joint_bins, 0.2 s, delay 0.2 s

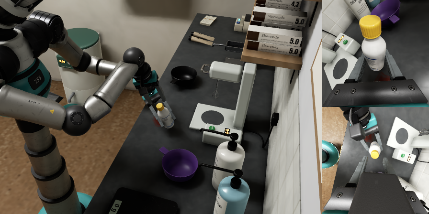R joints 62 -10 -63 79 -134 91 148, 412 209 201, 22 31 -93, 93 21 29, 43. L joints -7 35 2 99 72 -46 110, 448 243 72, 69 -47 -55, -70 -62 -36, 45. Torso joints 407. Camera 714 -660 939, -24 73 -64, 95 31 0

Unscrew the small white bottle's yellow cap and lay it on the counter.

124 126 126 119 125 119 128 137 128 128 128 128 128 128 128 111 128
